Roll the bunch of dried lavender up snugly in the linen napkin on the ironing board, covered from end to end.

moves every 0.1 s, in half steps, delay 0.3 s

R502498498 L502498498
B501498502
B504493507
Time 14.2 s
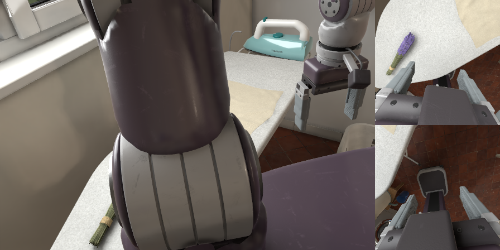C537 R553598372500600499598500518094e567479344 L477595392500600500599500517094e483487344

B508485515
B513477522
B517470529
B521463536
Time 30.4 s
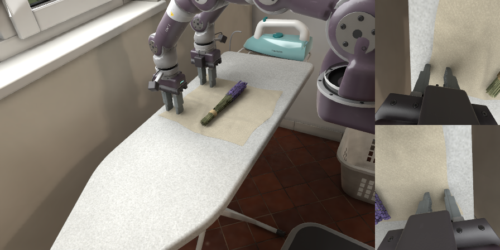C537 R499640493500600500420500559026e546537471 L469641458500600500580500440027e506538419

R510504492500500500496 L510504492500500500496
R512504491 L512504491
R511504494500500500495 L512504491498500498500
R510504492 L510504492
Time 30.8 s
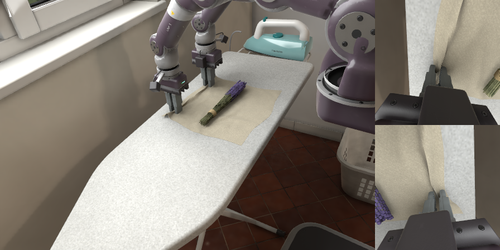C537 R500640493500600500420500559012e547536471 L470641457500600501580500440012e506537419

R510504492 L510504492
hold
hold
hold
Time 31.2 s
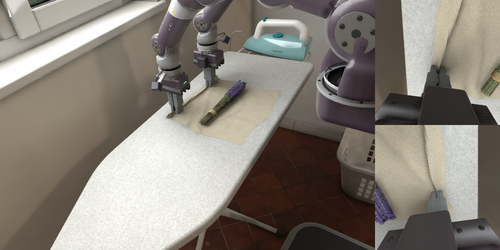C537 R501640492499600500420499559002e547534470 L471641456500600500580500440007e507536419

L505504495
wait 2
R509490494 L508490492
R512476491 L512476489
R516454488 L516454488
R527440482500502498500 L527440482
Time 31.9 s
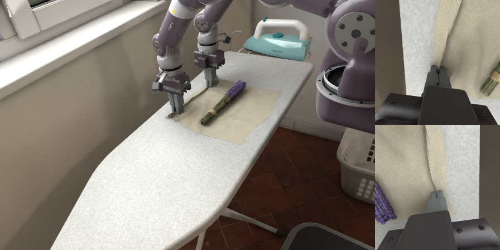C537 R501640491499600500420499559002e547534470 L472641456500600500580500440007e507535418

R542432468 L543432470500502500500
R558434457500504498500 L558434457500504500500
R572450447500504498500 L572450445500506500500
R579468442498506498500 L579468442
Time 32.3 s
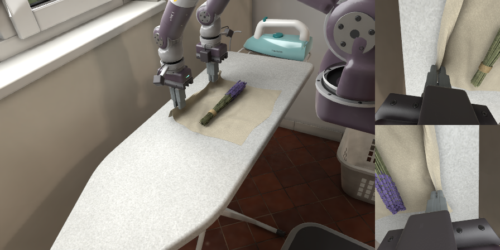C537 R505633489500600500420500560002e549524469 L475633453500600500580500440007e509525417

R577490442 L580494444498504498500
R572508447500504498500 L572514447
R558526457500502498500 L558536457
R542538468 L542548468
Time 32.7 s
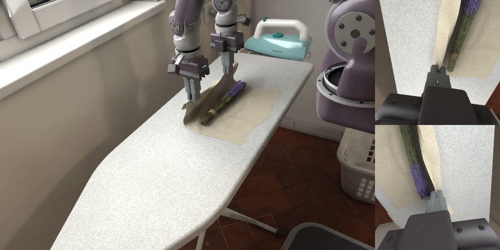C537 R518622479499600500422499562002e555507463 L489623443499600501578501438007e516508412

R524548480 L525552482e490532519
R510550492 L510548492
R502546500 L502538500
R502542502 L500532500
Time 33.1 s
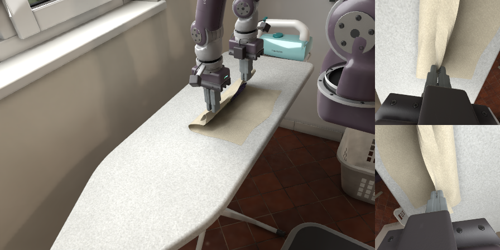C537 R530627470500600500423500564002e557505460 L501629434500600500578500437007e519508412

R500530500 L500522500
R500520500500500502517 L500514500500502500512
hold
R500504500
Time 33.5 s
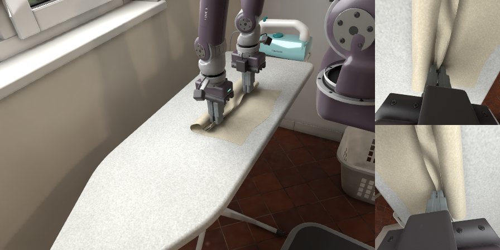C537 R531637469501600500423501564002e553513461 L502638433500600500578500437007e517514415

hold
R502498500
R503490497 L505490497
R507480494 L507480494502498502500
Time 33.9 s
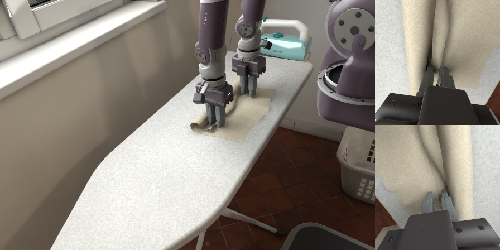C537 R531639469500600500423500564019e552516462 L502640433500600499577499436019e516516415

R507460494503496503500 L507466494505496503500
R502444498504494509493 L505456495508494507493
R488444509505494513500 L491458506510494510500
R470458523508494517500 L477470517513494512500
